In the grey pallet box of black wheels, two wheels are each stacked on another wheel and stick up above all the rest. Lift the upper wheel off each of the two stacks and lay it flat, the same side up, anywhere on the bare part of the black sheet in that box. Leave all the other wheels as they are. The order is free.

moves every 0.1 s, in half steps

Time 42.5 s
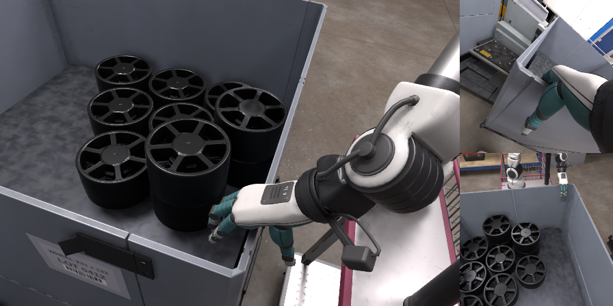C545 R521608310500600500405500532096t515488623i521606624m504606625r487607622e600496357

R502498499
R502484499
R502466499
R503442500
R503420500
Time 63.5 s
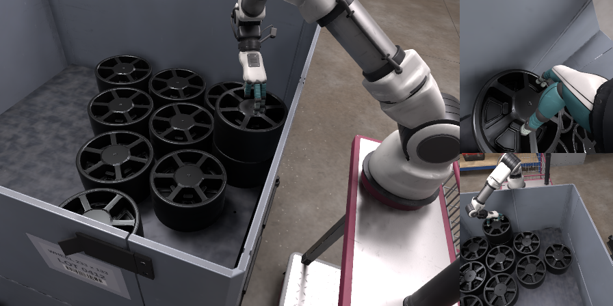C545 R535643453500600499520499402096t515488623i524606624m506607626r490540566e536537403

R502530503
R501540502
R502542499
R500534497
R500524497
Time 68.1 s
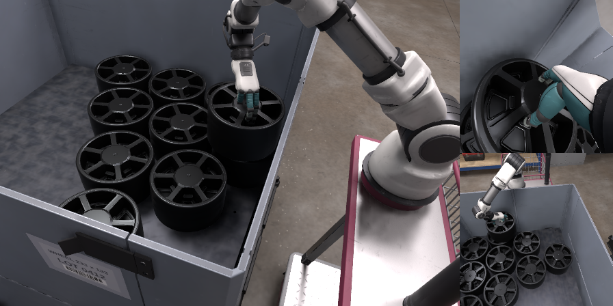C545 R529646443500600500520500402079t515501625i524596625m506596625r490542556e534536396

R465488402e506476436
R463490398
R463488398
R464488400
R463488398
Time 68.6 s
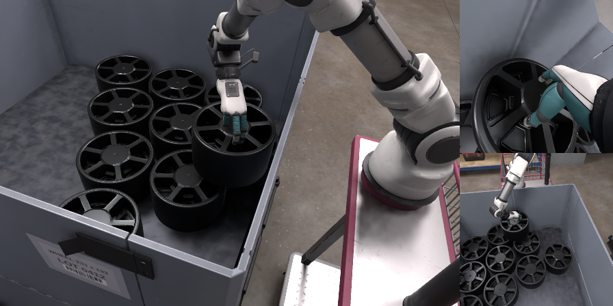C545 R518646416500600500520500402080t514502625i524596625m506596625r490542556e537530378

R463490398
R462488401
R462488401e509494441
R462488397
R462490401
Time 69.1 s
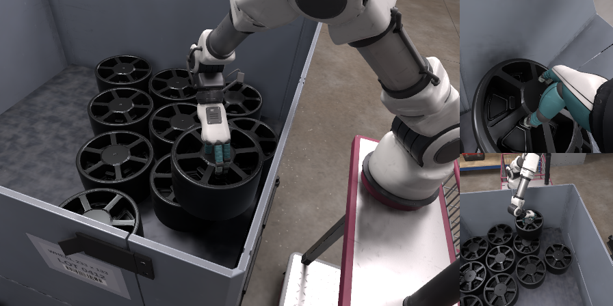C545 R508646389501600500520500402079t514502625i524596625m506596625r490542556e540528362

R464488400
R464488403
R462490401
R464492403
R466494406e505512452
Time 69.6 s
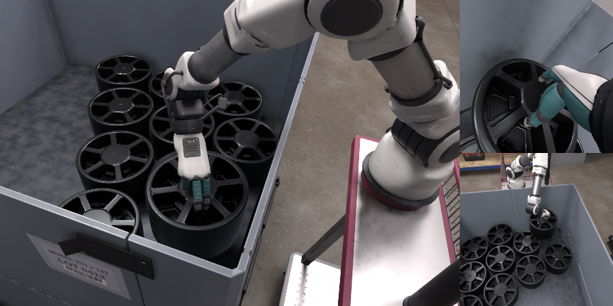C545 R497646363501600500520500402079t514502625i524596625m506596625r490542556e543528350

R470500418e500518456
R476508433e495518469
R484514455e490518483
R492524471e485524489
R496540491t504543495m501477498r500501500e476530495
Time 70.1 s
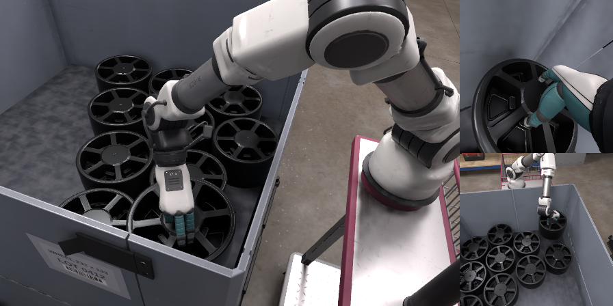C545 R491652346501600500520499402079t514502625i524596625m506596625r490542556e541533341

R500554497e469540498
R501574502e460552499
R503586500
R503582500
R503576500m499478497
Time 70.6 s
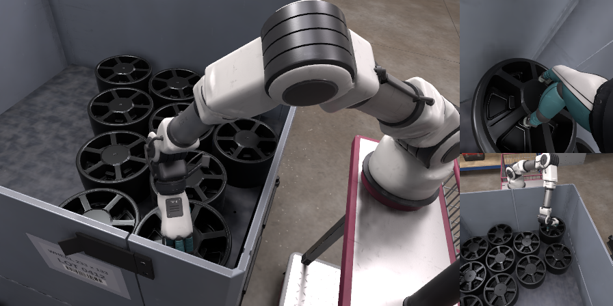C545 R491675346501600500520499402080t515501625i524596625m507596626r490543556e530548341

R503560500
R502548499
R500532500
R503516500
R503502500
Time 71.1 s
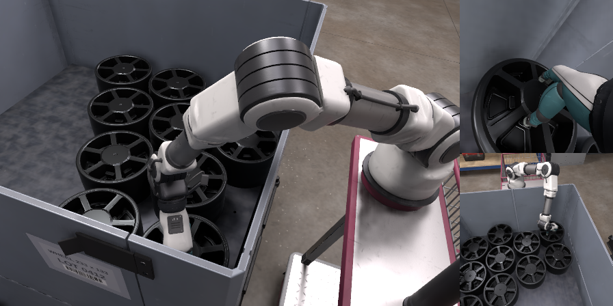C545 R491689346500600499520499402080t515501625i524596625m506596625r490543556e525559342

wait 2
R503502500t500522500i499489502m500489500
Rt500499500i500499500m500499500
R500498500503500500500t500498500i500502500m500502500
Rt500496500i500504500m500504500
R501498502t500491499i500507500m500509500r500499502
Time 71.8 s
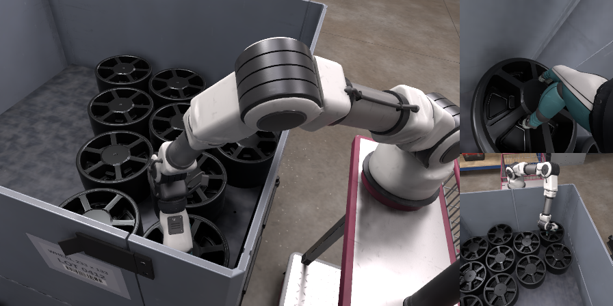C545 R491689346500600500520500402088t516497625i524601625m506599625r490543556e525559341

R503494500t499488498i499506499m500509500r500498506
R503484500t500491498i499505499m500506500r500497507
R502472499t500497499r500498506
R502456499i500501500r500499504
R502440499i500499501r500500503e521462495
